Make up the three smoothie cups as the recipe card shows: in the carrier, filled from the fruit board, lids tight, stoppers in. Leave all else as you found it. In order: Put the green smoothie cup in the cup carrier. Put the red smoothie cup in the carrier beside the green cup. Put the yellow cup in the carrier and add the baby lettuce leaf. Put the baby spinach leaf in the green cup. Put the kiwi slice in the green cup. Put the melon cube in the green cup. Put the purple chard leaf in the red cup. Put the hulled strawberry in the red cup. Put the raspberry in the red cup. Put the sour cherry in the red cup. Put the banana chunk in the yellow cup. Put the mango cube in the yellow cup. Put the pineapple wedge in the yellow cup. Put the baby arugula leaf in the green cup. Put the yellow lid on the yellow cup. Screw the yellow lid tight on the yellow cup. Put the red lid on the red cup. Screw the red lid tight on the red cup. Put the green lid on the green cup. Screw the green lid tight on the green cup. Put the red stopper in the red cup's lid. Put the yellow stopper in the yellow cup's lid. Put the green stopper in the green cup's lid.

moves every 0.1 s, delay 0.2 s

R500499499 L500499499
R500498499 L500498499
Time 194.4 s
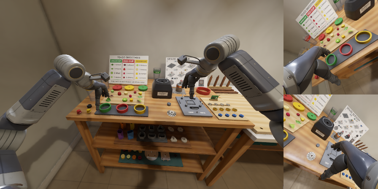C530 R562557364499600500509500600096t515488623i521606624m504606625r487607622l472604602e605550292 L449570361500600500490500400096t515512623i521394624m504394625r487393622l472396602e394564297

R500494499e499495501 L500494499e501495501
R500488498e500489500 L500488499e500489501
R500482498e500484500 L500482498e500483501
R501478499e499480501 L500478498e501480501
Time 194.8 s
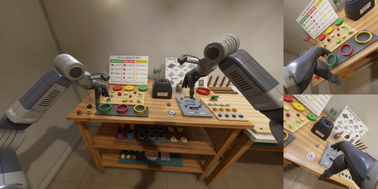C530 R561556364499600500509500600096t515488623i521606624m504606625r487607622l472604602e605551292 L449570361500600500490500400096t515512623i521394624m504394625r487393622l472396602e394564297

R500474499e498477501 L500474499e502477502
R500477499e498479501 L501477499e501478502
R500480499e499482501 L501480499e501481501
R500480499e499482501 L500480499e501481501
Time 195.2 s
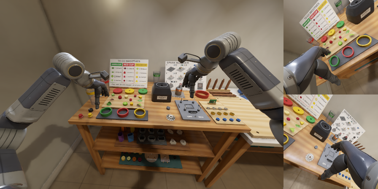C530 R562555364499600500509500600096t515488623i521606624m504606625r487607622l472604602e605549292 L449569361500600500491500400096t515512623i521394624m504394625r487393622l472396602e394562297

R500481499e500482501 L500480499e501482501
R500481498e500481500 L500480499e500481500
R501481498e500482500 L501481499e500481500
R501481499e500483501 L500482499e501482501
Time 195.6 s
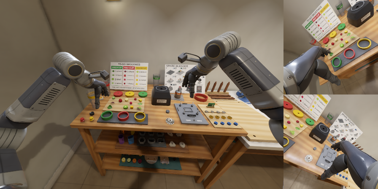C530 R561555364499600500509500600096t515488623i521606624m504606625r487607622l472604602e605549292 L449569361500600500490500400096t515512623i521394624m504394625r487393622l472396602e394562297

R500480499e500481501 L500480499e501481501
R500478499e499479501 L500478498e501479501
R500479499e499479501 L500478498e501479501
R500478498e499479501 L500478499e501479501
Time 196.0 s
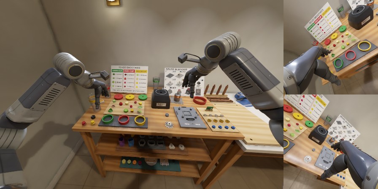C530 R562555364499600500509500600096t515488623i521606624m504606625r487607622l472604602e605549292 L449569361500600500490500400096t515512623i521394624m504394625r487393622l472396602e394563297

R500478498e499479501 L501478499e501479501
R500480499e500480500 L501480499e501480501
R500480499e500480501 L500480499e500480501
R501480499e500481501 L500480499e500480500
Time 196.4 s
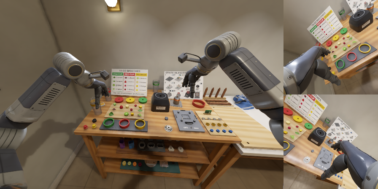C530 R561555364499600500509500600096t515488623i521606624m504606625r487607622l472604602e605549292 L449569361500600500490500400096t515512623i521394624m504394625r487393622l472396602e394563297

R500483498e501482500 L500482498e500482500
R500488498e501487500 L500488498e500487500
R500494499e500495501 L500494499e501494499
Re499499501 L500498499
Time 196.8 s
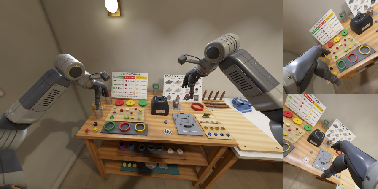C530 R562557364499600500509500600096t515488623i521606624m504606625r487607622l472604602e605551292 L449571361500600500490500400096t515512623i521394624m504394625r487393622l472396602e394564297

hold
hold
R501498498
hold
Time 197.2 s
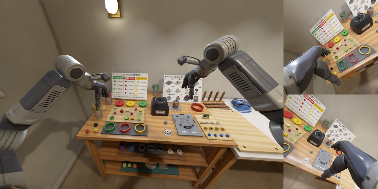C530 R561557364499600500509500600096t515488623i521606624m504606625r487607622l472604602e605550292 L449571361500600500490500400096t515512623i521394624m504394625r487393622l472396602e394564297

hold
Li501500500r500511501l500502501
Li502500500m501500500r500542494l502524507
Li502500500m502500500r502564467l506554496
Lr503552448l507562468
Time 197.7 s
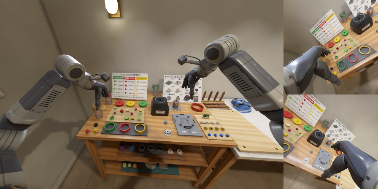C530 R562557364499600500509500600096t515488623i521606624m504606625r487607622l472604602e605550292 L449571361500600500490500400096t515512623i522394624m504394625r488400622l472397603e394564297

Lr502524453l504539454
Li501500500l502512462
Lr500500493
Lr500500498
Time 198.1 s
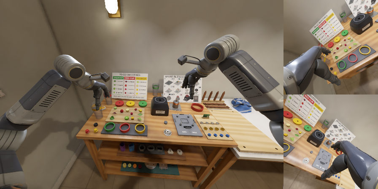C530 R562557364499600500509500600096t515488623i521606624m504606625r487607622l472604602e605550292 L449571360500600500490500400096t515512623i523394624m506394625r490460569l478462565e394564297

Lr500500498l500500498
Ri501500500r500489501l500498501
Ri502500500m501500500r500458494l502476507
Rm502500500r502436467l506446496
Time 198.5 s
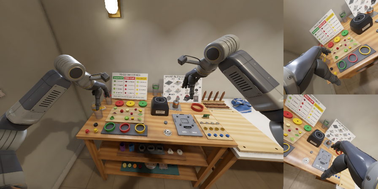C530 R562557364499600500509500600096t515488623i521606624m504606625r487605622l472604603e605550292 L449571361500600500490500400096t515512623i524395624m506394625r490460566l478461560e394564297

Ri502500500m502500500r503448447l507438468
Rr502475456l504461454
Rl502488462
hold
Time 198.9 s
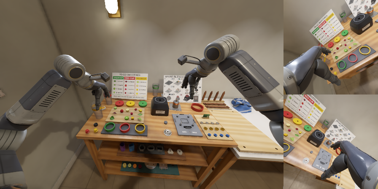C530 R562557364499600500509500600096t515488623i524605624m506606625r490539575l478538577e605550292 L449571361500600500490500400096t515512623i524395624m506394625r490460566l478461560e394564297

Rr500501495l501501494
Re497504504
Rl500500499e494511508
R499499499e492515510
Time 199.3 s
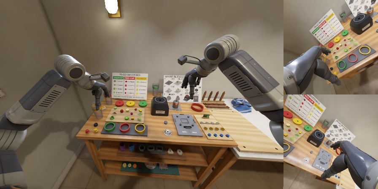C530 R562557364499600500509500600096t515488623i524605624m506606625r490540567l479539560e605551292 L449571361500600500490500400096t515512623i524395624m506394625r490460566l478461560e394564297

Re494509507
hold
hold
hold
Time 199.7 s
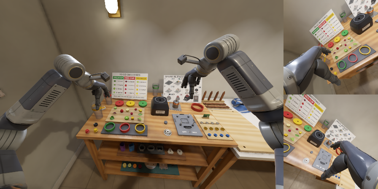C530 R561557364499600500509500600096t515488623i524605624m506606625r490540566l479539560e603554295 L449570360500600500490500400096t515512623i524395624m506394625r490460566l478461560e394564297

B503500495
B509501485
B516502474
B522503464
B527503454
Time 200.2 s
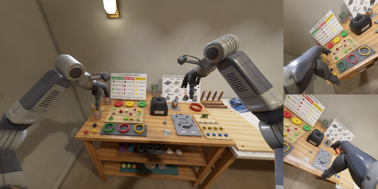C530 R562556365500600500509500600096t515488623i524605624m506606625r490540566l479539560e604554296 L449570361500600500491500400096t515512623i524395624m506394625r490460566l478461560e395564301

B532503446
B536503439
R502499497 B540503433
B543503428
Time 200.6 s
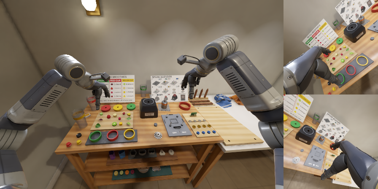C530 R562557364500600500509500600096t515488623i524605624m506606625r490540566l479539560e605554295 L449571361500600500490500400096t515512623i524395624m506394625r490460566l478461560e396564302

R502500499 B544503425
B545503423
B546503423
B546503424
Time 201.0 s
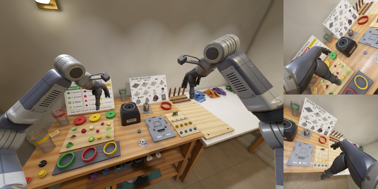C530 R562557364500600499509501600096t515488623i524605624m506606625r490540566l479539560e606554294 L449571361500600500490500400096t515512623i524395624m506394625r490460566l478461560e396564303

B544503427
B541503431
B537503436
B533503443
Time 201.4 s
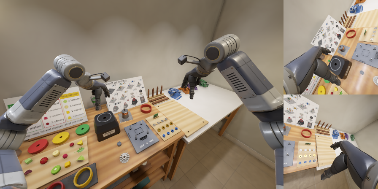C530 R562557364499600499509501600096t515488623i524605624m506606625r490540566l479539560e603554294 L449571360500600500490500400096t515512623i524395624m506394625r490460566l478461560e394564296

B529503451
B524502460
B518502469
B512501480
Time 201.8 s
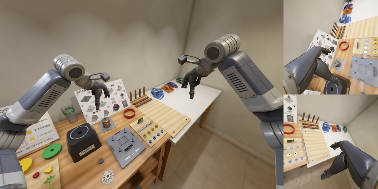C530 R562557364499600500509501600096t515488623i524605624m506606625r490540566l479539560e604554294 L449570360500600500490500400096t515512623i524395624m506394625r490460566l478461560e394563299

B505501490
hold
hold
hold
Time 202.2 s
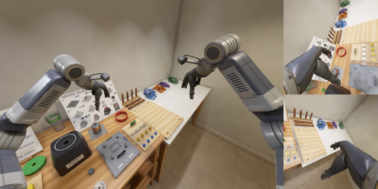C531 R561557363499600499509501600096t515488623i524605624m506606625r490540566l479539560e603554294 L449570360500600500490500400096t515512623i524395624m506394625r490460566l478461560e393563296

hold
hold
hold
hold
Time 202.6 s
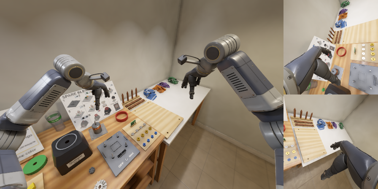C530 R562557364499600500509500600096t515488623i524605624m506606625r490540566l479539560e603554295 L449570361500600500490500400096t515512623i524395624m506394625r490460566l478461560e394564297

hold
R500499498 L487505497501495500500
L473512497502489501500
L461517496502485501500
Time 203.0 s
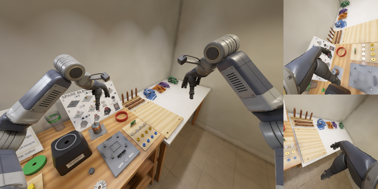C530 R562557364499600500509500600096t515488623i524605624m506606625r490540566l479539560e603554295 L449571360500600500491500400096t515512623i524395624m506394625r490460566l478461560e393565296

L453520495503482501500e482515473
L450521494503481501500e483515471
L451521494503481501500e486515472
L451522495503481501500
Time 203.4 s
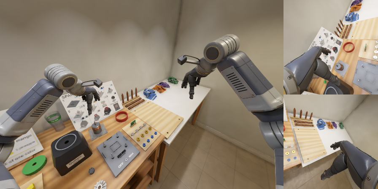C530 R562557364499600500509500600096t515488623i524605624m506606625r490540566l479539560e603554295 L427580359498600504520504402096t515512623i524395624m506394625r490460566l478461560e385571284

L451522495503481502500
L451521496503481502500
L451519498503481502500e496512482
L450517501503481501500e497508486
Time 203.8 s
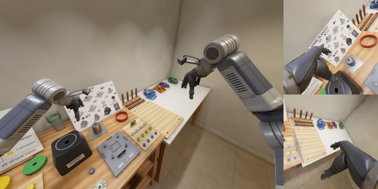C530 R562557364499600500509500600096t515488623i524605624m506606625r490540566l479539560e603555295 L408589358495600507544509411096t515512623i524395624m506394625r490460566l478461560e381579273

L450515505503481501500e499505493
L453513508502485501500e500505497
L455510510502491502500e500502498
L458507513501496501500
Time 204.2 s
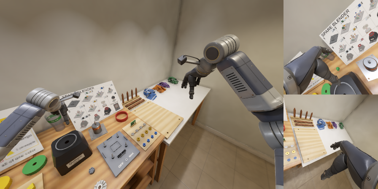C530 R562557364499600500509500600096t515488623i524605624m506606625r490540566l479539560e603554295 L385597360491599509567513427096t515512623i524395624m506394625r490460566l478461560e380582268

L460504516
L462502519
L463500521501500501500
L464498523e504488519
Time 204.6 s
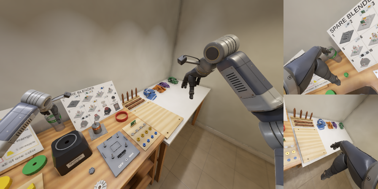C530 R562557364499600500509500600096t515488623i524605624m506606625r490540566l479539560e603554295 L366600366491599509571513431096t515512623i524395624m506394625r490460566l478461560e381582270

L464498524e506486522
L464499523e508485526
L467503522
L478513515
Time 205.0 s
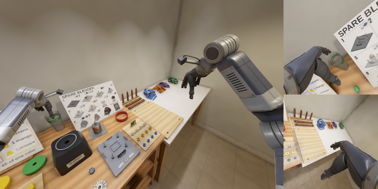C530 R562557364499600500509500600096t515488623i524605624m506606625r490540566l479539560e603554295 L349601376490599509572513431096t515512623i524395624m506394625r490460566l478461560e384576279

L491520508
L498514503
L501503500
hold
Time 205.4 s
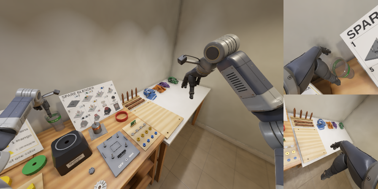C530 R562557364499600500509500600096t515488623i524605624m506606625r490540566l479539560e603554295 L340607382490599509571514431096t515512623i524394624m506394625r490460566l478461560e386577284

hold
hold
hold
L502498498
L503497498
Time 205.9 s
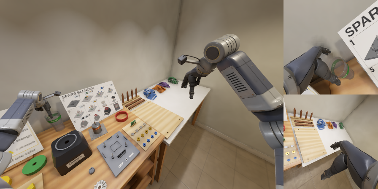C530 R562557364499600500509500600096t515488623i524605624m506606625r490540566l479539560e603554295 L340608382490599510571514431096t515512623i524394624m506394625r490460566l478461560e386577284

L502497498
hold
hold
hold
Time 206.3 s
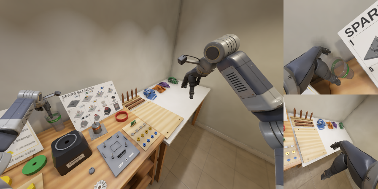C530 R562557364499600500509500600096t515488623i524605624m506606625r490540566l479539560e603554295 L340607382490599510571514431096t515512623i524394624m506394625r490460566l478461560e386577284

L502511498
L503522498t500496501i500507501m500504500
L502522499t500488501i500515501m500512500
L502515499t500489501i500514501m500512500
L502507498t500487500i500511500m500512500
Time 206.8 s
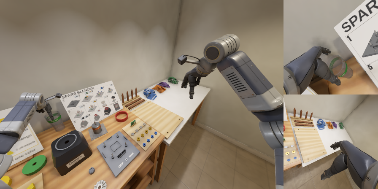C530 R562557364499600500509500600096t515488623i524605624m506606625r490540566l479539560e603554295 L341614382490599510571514431096t515510624i524399625m506396625r490460566l478461560e387581283

Lt500494500i499500500m500502500
Lt500492501i499504500m500503500r500500499l501500499
L501496499t501482501i499510501m500507500r500500497l501500497
L501484499t501471499i499517500m500513499
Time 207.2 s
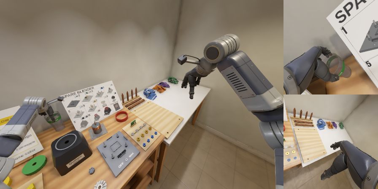C530 R562557364499600500509500600096t515488623i524605624m506606625r490540566l479539560e603554295 L341617382490599510571514431076t515499624i523408625m506408625r490460566l478461560e387582283

L502471498r500500497l501500497
L504462492t501470497i499518499m500513498r500500497l501499497e495482498
L507460485e492483490
L513470475500502500500r500500497l500500498
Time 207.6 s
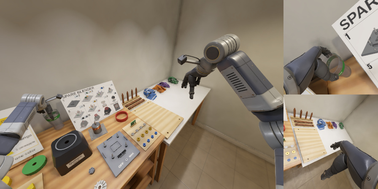C530 R562557364500600500509500600096t515488623i524605624m506606625r490540566l479539560e603554295 L341609381490599510571514431072t515497625i524410626m506410625r490460562l479461556e385578282

L521481468500504500500t502470498r500499497l500500498
L531484469500509500500
L540481473500515499500t503470498r500499498l500499498e492504474
L545477478499515499500e494499480
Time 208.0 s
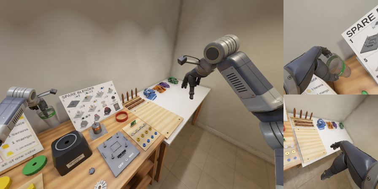C530 R562557364499600500509500600096t515488623i524605624m506606625r490540566l479539560e603555295 L350597369490599511566515426072t514497625i524411625m506411625r490460559l479460553e381579270

L547476481499513500500e496496487
L548475484500513500500r500499499l500499499e497495491
L548474485500513499500
L547474485499514499500
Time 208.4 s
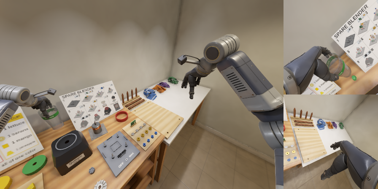C530 R562557364499600500509500600096t515488623i524605624m506606625r490540566l479539560e603554295 L368588362492599512551515415072t515498625i524411625m506411625r490459558l478459552e378578263

L547475485499516499500m500511499r499499499l500499499
L548477485500516499500e499491501
L549478485500516499500
L550480484500516500500
